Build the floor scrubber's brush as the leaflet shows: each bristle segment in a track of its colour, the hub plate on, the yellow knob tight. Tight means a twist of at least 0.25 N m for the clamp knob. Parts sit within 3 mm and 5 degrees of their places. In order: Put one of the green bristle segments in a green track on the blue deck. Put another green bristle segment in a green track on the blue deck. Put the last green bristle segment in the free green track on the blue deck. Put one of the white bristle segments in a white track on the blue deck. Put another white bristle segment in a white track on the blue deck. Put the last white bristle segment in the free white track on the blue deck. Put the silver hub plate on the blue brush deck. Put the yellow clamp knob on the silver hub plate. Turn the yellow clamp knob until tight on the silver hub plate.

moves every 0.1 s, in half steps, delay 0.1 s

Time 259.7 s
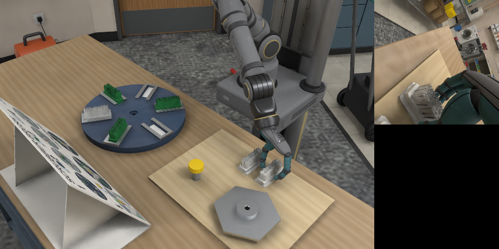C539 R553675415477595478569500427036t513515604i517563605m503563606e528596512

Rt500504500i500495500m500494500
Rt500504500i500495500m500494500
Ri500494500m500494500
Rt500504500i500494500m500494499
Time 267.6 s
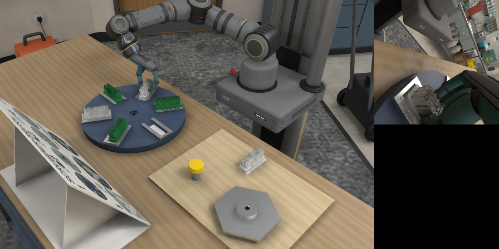C539 R465671508492594468597500474020t513519605i518552606m501552606e508629569

R499480498t500499500i500502500m500502500
R501462494500502500500t500499500i500502500m500503500
R510438480500506500500t500494500i500509500m501509500
R523424458501512502500t500493500i500511500m501511500
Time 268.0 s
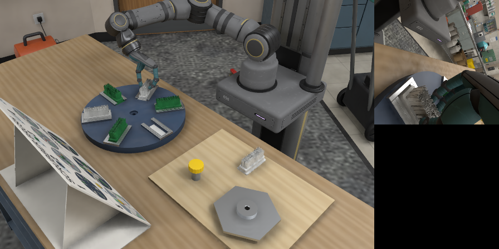C539 R465668507492594468597500474024t513518605i518555606m501555605e508628568

R543432428500516500500t500495500i500508500m502508500e511466494
R560450403502518499500t500499500e510470493
R574470388502520499500
R580480383502520499500
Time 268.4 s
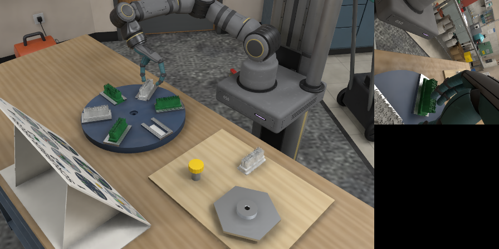C539 R473657494488595470594500465039t513513605i518564606m503564606e510621567

R586486384500522500500
R591488385499522498500
R595492387499522498500
R596492388499520498500
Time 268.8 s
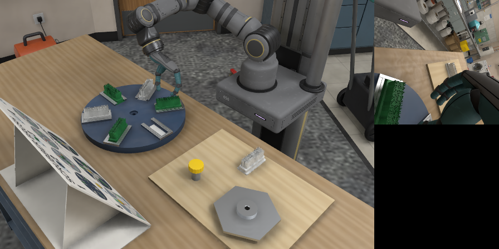C539 R484656478485595472589501455038t513514605i518564606m503564606e511617565

R600496390499520498500
R603500394499520498500
R608502397499520498500
R610504400500520500500
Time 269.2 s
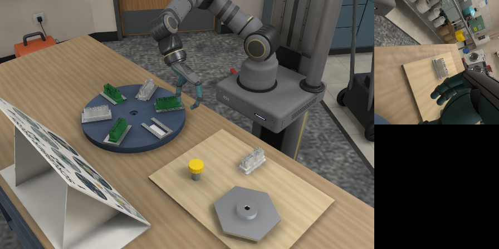C539 R500655461483595474584500446038t513514605i518564606m503564606e512610559

R612506406500520500500
R615510410500520500500
R617512413497520500500
R618514414497522500500
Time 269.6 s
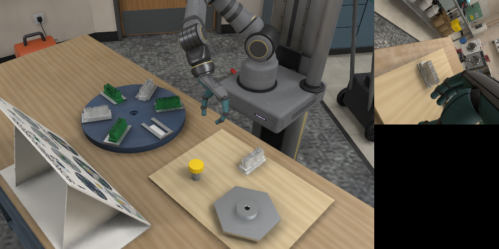C539 R518656447480595477578501437038t513514605i518564606m503564606e515602550

R621518418497522500500
R618520424499520498500
R607518436499518498500
R587514450499514498500
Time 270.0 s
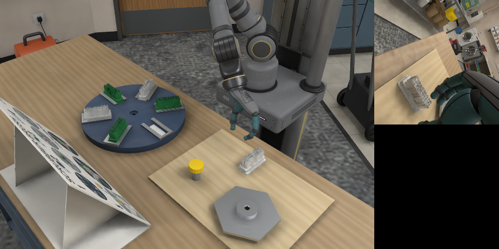C539 R539660433478595480569500428038t513514605i518564606m503564606e525592535

R558508467
hold
R510500493
hold
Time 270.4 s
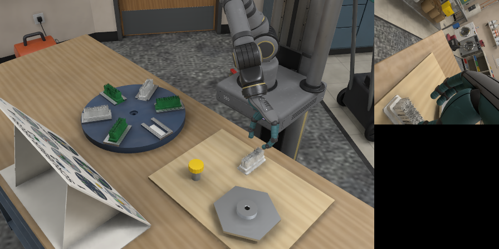C539 R546661429477595480566500425038t513514605i518564606m503564606e529589530

hold
hold
R490516493
R482534486498498501500
R478556484498496501500
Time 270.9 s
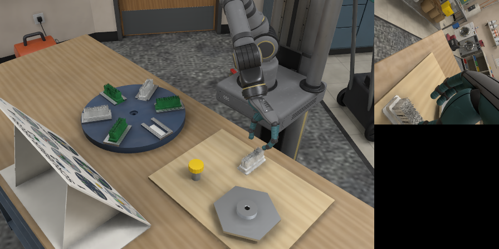C539 R545662428477595480566500425038t513514605i518564606m503564606e528590528

R479566486498494501500
R487564492
R492552496
R497534500
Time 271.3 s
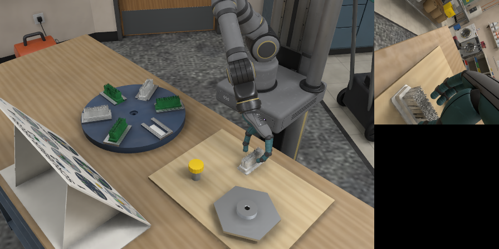C539 R542672426477595479568500427038t513514605i518564606m503564606e524594524

hold
hold
hold
hold
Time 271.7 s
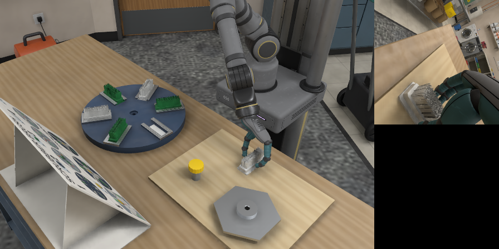C539 R542675426477595478568500427038t513514605i518564606m503564606e524595523

Rt500504500i500496500m501497500
Rt500507500i500494500m501494500
Ri500494500
Rt500505500i500493500m500494500
Rt500505500i500493500m500494500
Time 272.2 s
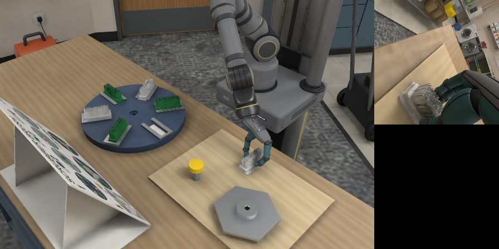C539 R542675426477595478568500427025t513520605i518557606m504558606e524594523

Rt500505500i500493500m500494500
Rt500500499i500498500m500494500
Rt500508498i499493498m500497499
Rt502523492i499484494m500494497
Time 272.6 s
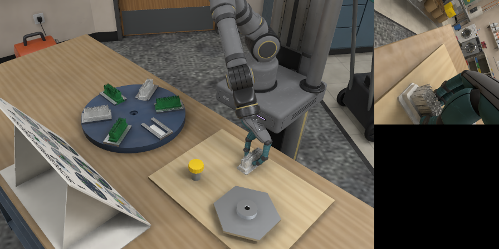C539 R542675426477595478568500427020t513521605i518553606m504553606e524594523

Rt504536483i499477489m500490494
Rt505539480i498475487m500488493
Ri499474487m500487494
Rt505537481
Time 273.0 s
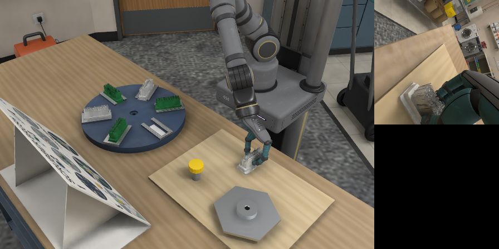C539 R542675426477595478568500427017t512524604i518552606m503553605e524595523

hold
hold
R499470498500502500500
R496440501500508500500
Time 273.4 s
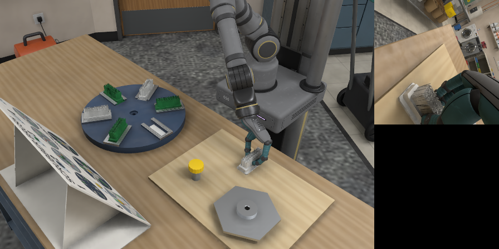C539 R542675426477595478568500427017t512523604i518552606m502553605e524595523

R484412505500520500500
R467402512500534500500
R440420523500542500500
R412444533500548500500
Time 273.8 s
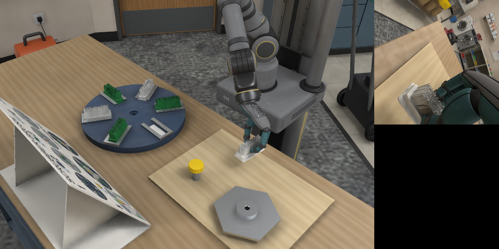C539 R538660427474595482557500418017t512523604i518552606m502553605e532588529

R394466542500548500500
R385478546500550500500
R383482550500550500500
R383486554502550499500
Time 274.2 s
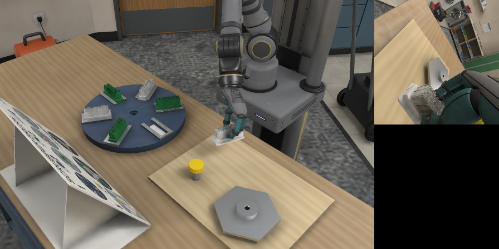C539 R523656433471595488536499407017t512523604i518552606m502553605e537585534

R385486556503550500500
R385488560501550502500
R387490562501550502500
R389494565500550500500
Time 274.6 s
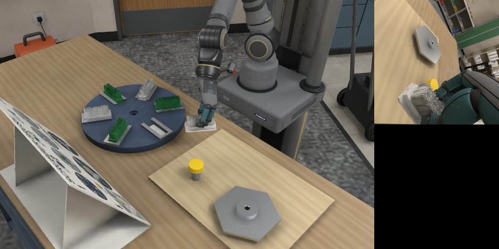C539 R505654442469595497510500400017t512523604i518552606m502553605e542583538

R390496567500550500500
R393498570500550500500
R392498573501550502500
R395500576501550502500
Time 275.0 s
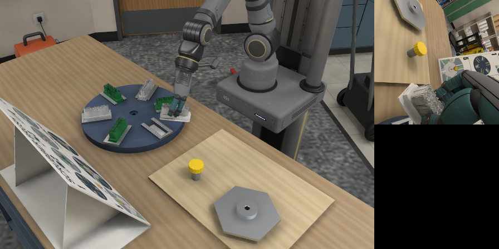C539 R488653453470595505483500402017t512523604i518552606m502553605e546582538

R397502576501550502500
R400506580501548502500
R402508583501548502500
R407518582500550500500
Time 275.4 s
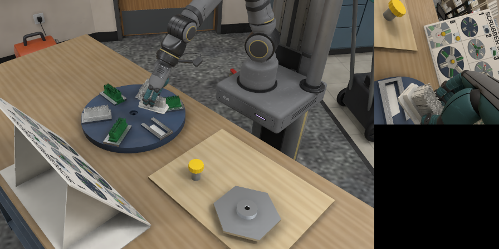C539 R472654465472595513457500410017t512523604i518552606m502553605e546582536

R423542570500550500500
R442570553501548502500
R466582531501540502500
R484578515501528502500
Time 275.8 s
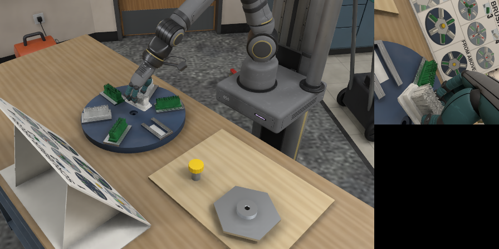C539 R459663477478595521433501426017t512523604i518552606m502553605e540584534

R494554505500516503500
hold
hold
R502502499500502500500
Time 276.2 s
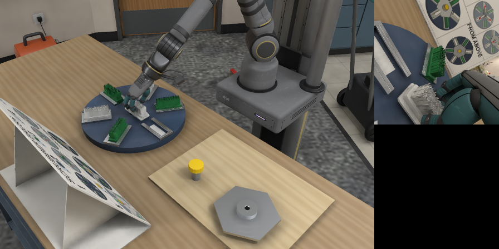C539 R459669477478595523428500431017t512523604i518552606m502553605e538585531

R500500500
hold
R500500500
R499506498496500498500
R500512497495502496500
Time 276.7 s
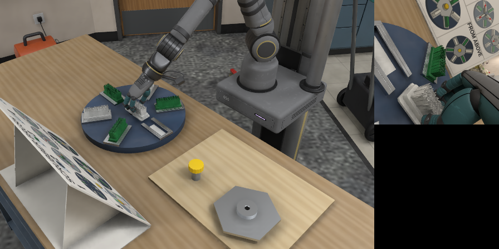C539 R459670477478595523427500432017t512523604i518552606m502553605e538585531

R501512494495502496500
R504510492496502498500
R507506490
R512502486
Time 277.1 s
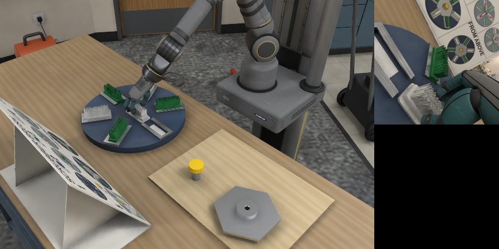C539 R459671476480596520426499432017t512523604i518552606m502553605e537585530

R512500486
R512500486
hold
R505500494
